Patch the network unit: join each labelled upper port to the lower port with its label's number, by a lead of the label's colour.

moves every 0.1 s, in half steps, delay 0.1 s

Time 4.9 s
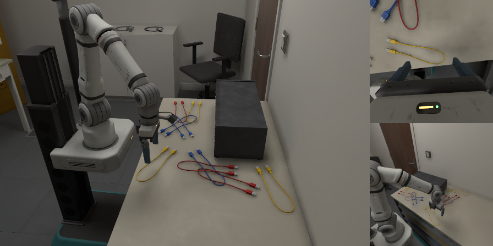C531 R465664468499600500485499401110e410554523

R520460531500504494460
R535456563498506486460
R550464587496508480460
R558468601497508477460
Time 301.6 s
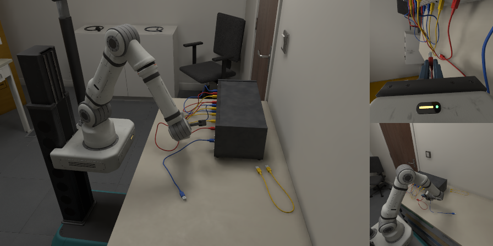C531 R495666527505539592521590461010e444569505

R560482498541556511500
R563482495540556507500
R565484494534552503500
R562488493528544499500
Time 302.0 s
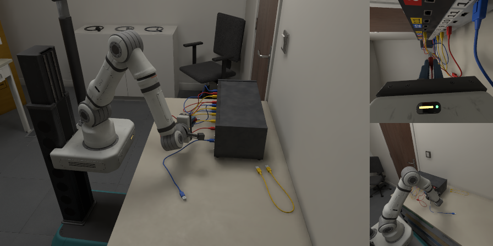C531 R508662527541512590501599486010e447573500

R558494493516528497500
R550498494506512500500
R529498496
R510498498
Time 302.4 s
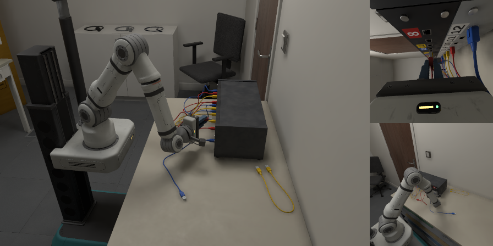C531 R520660526560500580500600499010e452576500

hold
hold
hold
hold
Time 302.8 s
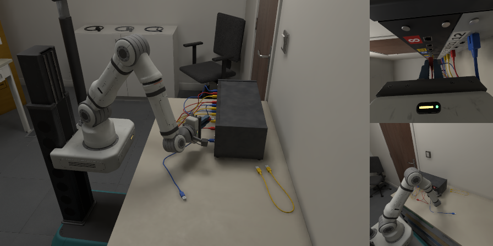C531 R522660525560501580500600499010e452576500

hold
hold
R504500500
R509500501
R509500501
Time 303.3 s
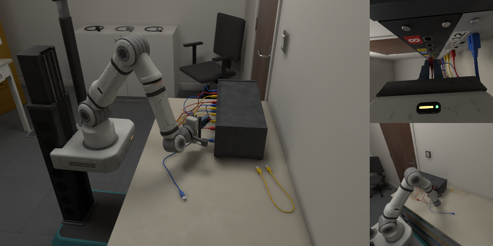C531 R522660525560501580500600499010e453576501

R508500499
R508500499
R508500499
hold
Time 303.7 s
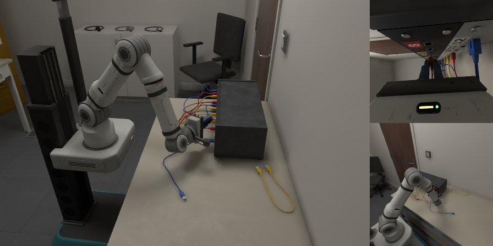C531 R524660525560501580500600499010e453577501

hold
R502498499
hold
hold
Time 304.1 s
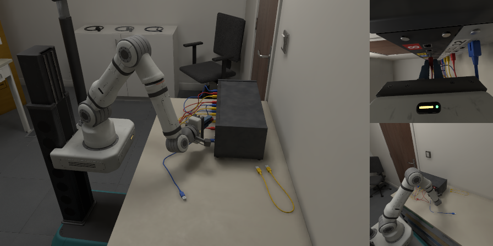C531 R524660525560501580499600499010e454577501

hold
hold
R504498498
R508498499
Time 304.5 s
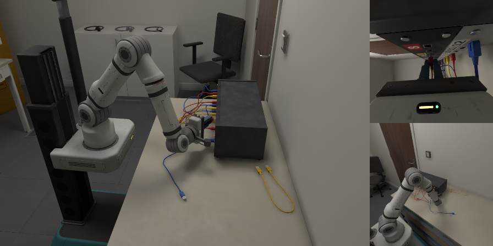C531 R524660525560501580499600499010e454577501

R510496498
R510496498
hold
R506498500501502497500
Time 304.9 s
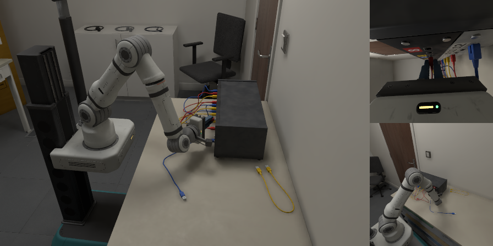C531 R525660525559501581499600499010e454577501

hold
hold
hold
hold
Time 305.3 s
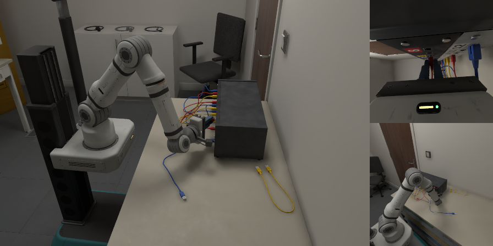C531 R526660525559501581500600499010e454577501

hold
hold
hold
hold
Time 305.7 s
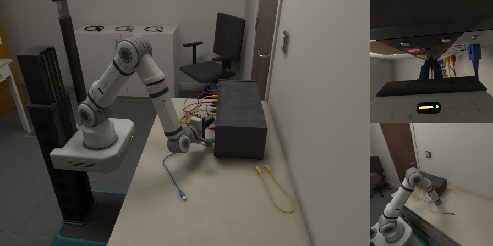C531 R526660525559501581500600499010e454577501

hold
hold
hold
hold
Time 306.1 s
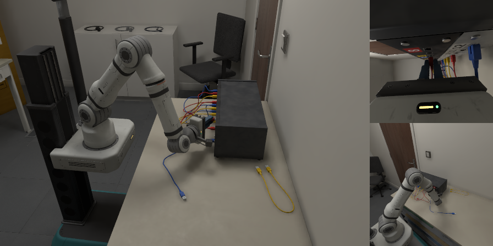C531 R526660525559501581500600499010e454577501

R502496499
R500496500500502500514
R498498501
R498498501501500497500
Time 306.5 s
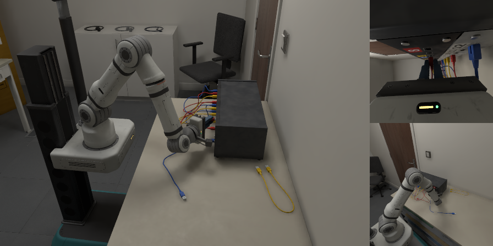C531 R526660525560501580499600499010e454577501

hold
hold
hold
R497498497
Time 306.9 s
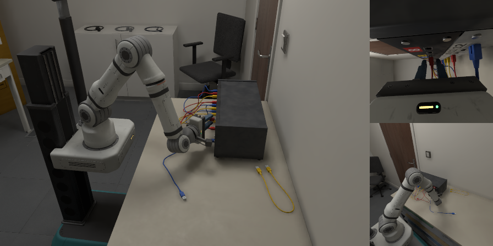C531 R525660525559500580500600500024e454577501

R486500482
R477500471498500501500
R478500473486496502500
R486498487471492504500
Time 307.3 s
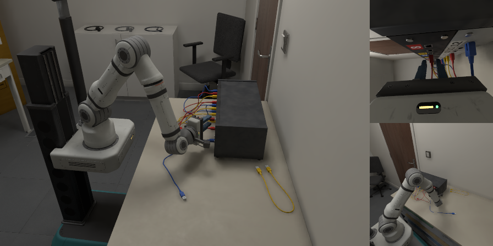C531 R523660522560501580500600499024e453577499

R490496496457486505500
R491498499445484508500
R492496501437484509500
R493494505434484508500
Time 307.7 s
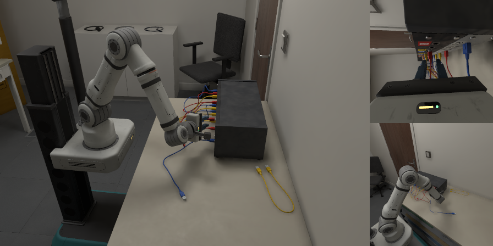C531 R520660520552527581498595470024e444569504

R498490505434488508500
R500488504434492508500
R500486506438496507500
R500486506441500505500
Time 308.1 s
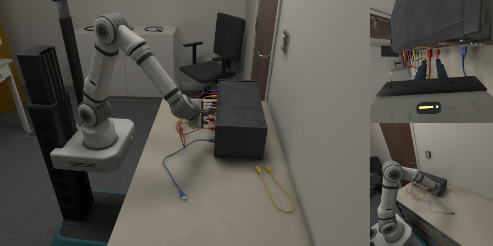C531 R519658521542566562497570428024e431560517

R502486506447504503500
R503486507451506503500
R505488507457506501500
R507490506461506499500
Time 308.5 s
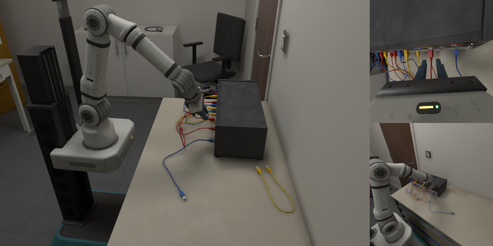C531 R520655522541586530494536407024e421555528

R504490505463506500500
R505492507468506501500
R507496506474506500500
R508502503478506500500
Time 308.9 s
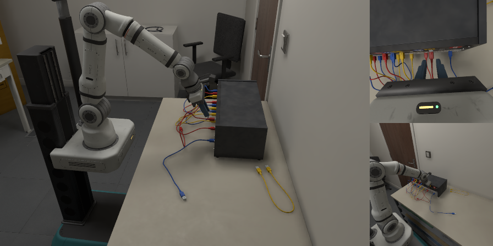C531 R521653523542591504490509401024e416554532

R504502500487504499500
hold
R499500498500500500500
hold
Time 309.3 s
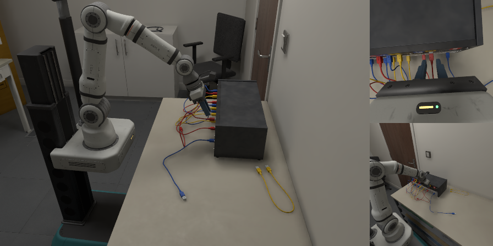C531 R523653524542590494487499401024e417554534

R500500500
hold
hold
hold
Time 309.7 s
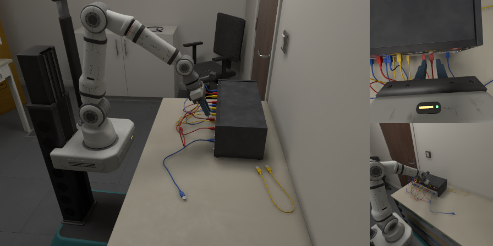C531 R523653524542591494487499401024e417554534

R508516499
R516530497
R518534497
R513526499
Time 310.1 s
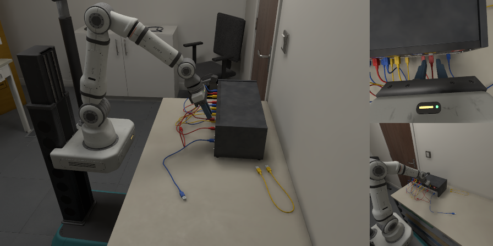C531 R525657523542591494487499401024e420555533

R506514500
hold
hold
R498498501500500500476
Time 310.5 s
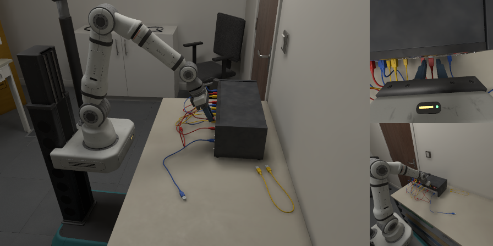C531 R526660523542591494487499401024e424556533

hold
R500500500
hold
hold
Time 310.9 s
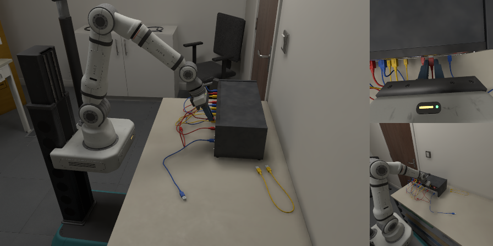C531 R526660523542591494487499401013e424556533

hold
R477500503
R455502506501500502500
R442516516501500508500
R454532526503500516500
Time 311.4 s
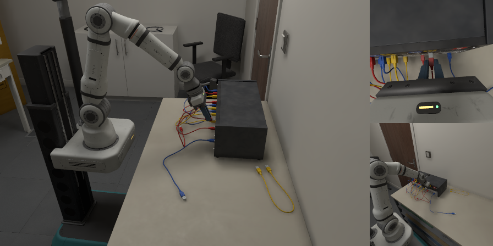C531 R522660524542591494487499401012e420555533

R467552546504500524500
R476560560502502525500
R494558557500502511500
R514550544499502492500
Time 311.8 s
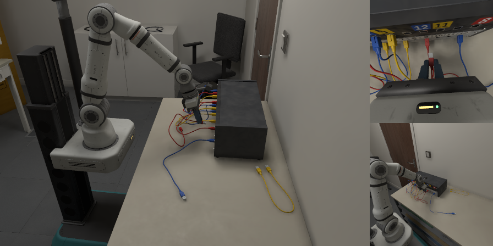C531 R514670533528596495487499401012e424556535

R528530530498500479500
R537510521498496475500
R539500510499496481500
R536498502
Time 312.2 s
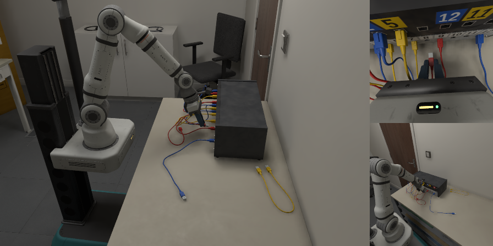C531 R519677540538592494487499401012e430558538

R523498499501500497500
R508498499
hold
hold
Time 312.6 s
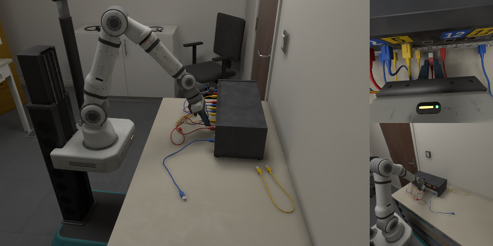C531 R524677540542591494488500401012e432559538

hold
hold
hold
R504500500
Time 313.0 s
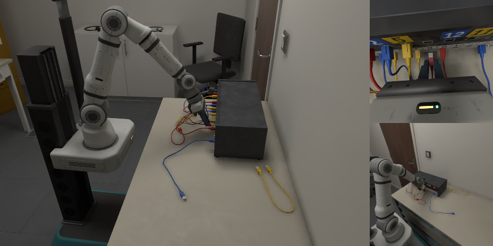C531 R524677540542591494488500401012e432559538

R508500499
R510500498
R510500498
R511500500
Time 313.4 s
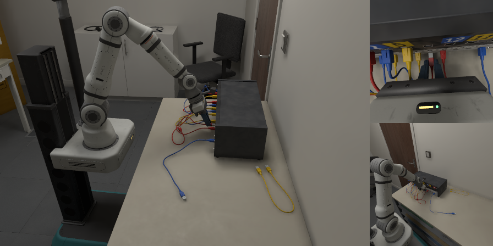C531 R526677540542591494488500401012e433559538

R511500500
hold
hold
hold
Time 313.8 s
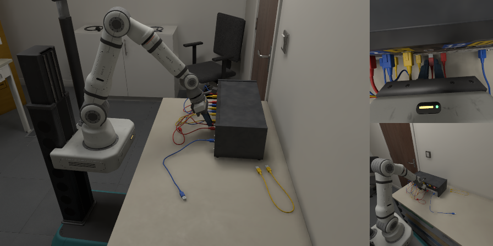C531 R527677540542591494488500401012e435560538

R506500500
R514500498499500498500
R519500499
R518500497
R519500499
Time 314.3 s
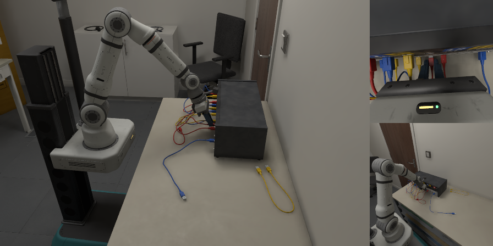C531 R528677540542591494488499401012e436560538

R519500499
hold
R514500498
hold
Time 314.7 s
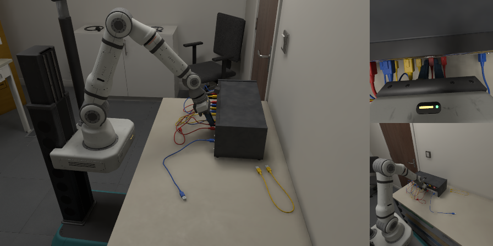C531 R529677540541591494488499401012e437560538

hold
hold
R516500497
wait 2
R502500499499500498500
R500500500499500498512
hold
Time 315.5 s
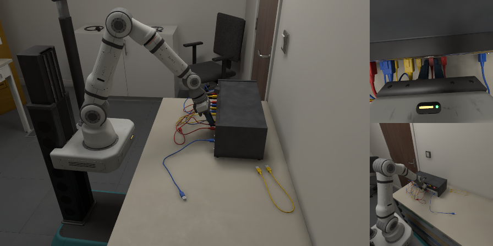C531 R529677540541591494488499401012e437560538

R500500500501498497500
R500500500
R497496499
R487476501
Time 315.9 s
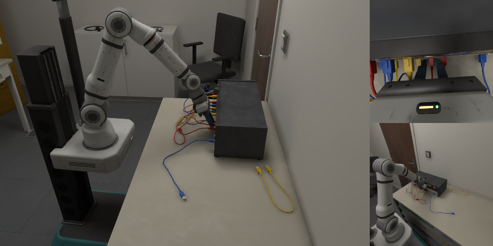C531 R529677540543590495488499401024e436560538

R474458500499496503500
R458466494500482506500
R448492485500468511506
R445510482499452513500
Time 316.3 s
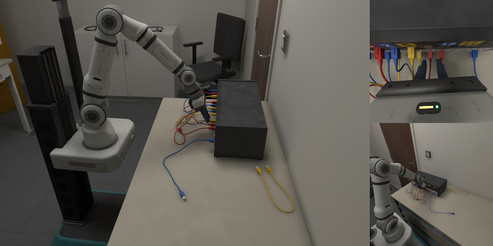C531 R523671539540592498497499400024e429557537

R442516486497442514500
R447512492497434512500
R453502502496430510500
R459492511498428505500
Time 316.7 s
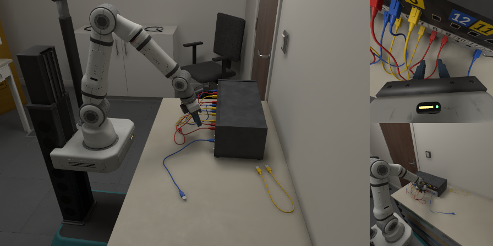C531 R511673536529595511539499408030e424556534

R463488516499428503500
R466488517498430501500
R470490517500432500500
R471492514502434499500
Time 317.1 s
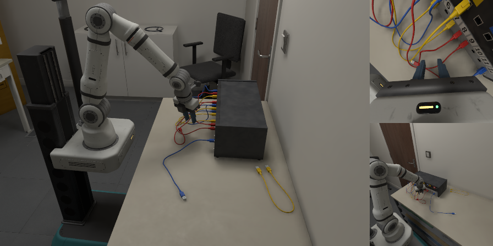C531 R503671540518596523580499440030e421555533

R474494511504438498500
R475498508504442498500
R475500508504446498500
R477502508504450500500
